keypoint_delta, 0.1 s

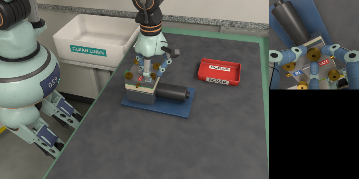R 28 466 608, 1 100 0, -98 1 -22, 31, tips 0 -24 146, 21 12 147, -20 12 147. Base. Camera 603, -4 66 75, 100 6 0

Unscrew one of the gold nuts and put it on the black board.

R500500500490500498510500502t500505500i496498500m504497500 B500500500
